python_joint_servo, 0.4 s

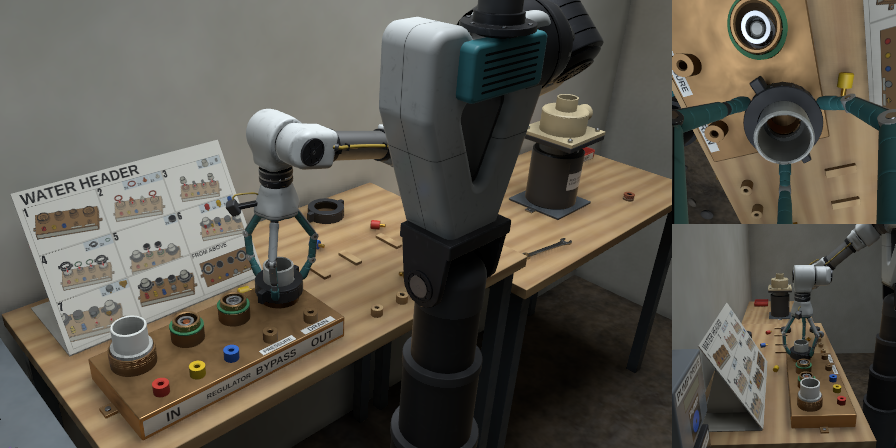R joints 46 21 -80 122 50 -104 136, 374 37 84, 0 0 -100, 72 -69 0, 84, tips 0 -49 199, 42 24 199, -40 25 199. Torso joints 499. Base. Camera -527 676 787, 67 -58 -47, -65 -76 1
arm.servo_j([0.799, 0.374, -1.402, 2.121, 0.870, -1.807, 2.366])
arm.gripper.move(0.084)
arm.move_thumb(0.000, -0.049, 0.199)
arm.move_index(0.042, 0.024, 0.199)
arm.move_middle(-0.040, 0.025, 0.199)
torso.move(0.499)
base.move(0.000, 0.000, 0.000)

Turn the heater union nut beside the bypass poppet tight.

arm.servo_j([0.881, 0.386, -1.446, 2.151, 0.943, -1.783, 2.304])
arm.gripper.move(0.089)
arm.move_thumb(0.000, -0.052, 0.199)
arm.move_index(0.045, 0.025, 0.199)
arm.move_middle(-0.042, 0.026, 0.199)
